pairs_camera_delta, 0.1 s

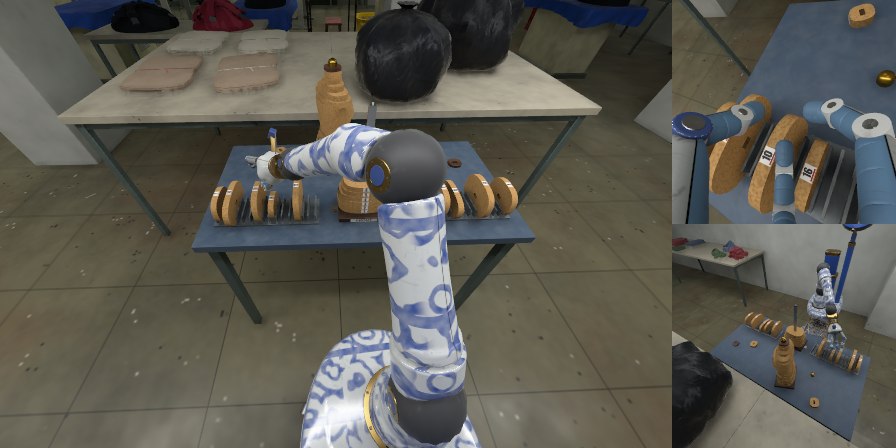R -229 -166 787, -54 -12 84, 74 40 54, 39, tips 0 -28 146, 24 14 146, -23 14 147. Base. Head -7 49. Camera 644, 0 -66 -75

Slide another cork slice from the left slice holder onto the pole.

position x=-44 y=+13 z=-7 rotation rx=-4.0 ry=+5.0 rz=-11.7 grip=+1 | base forward=+0 left=+0 turn_left=+0.0 | head pan=+0.1 tilt=+0.0
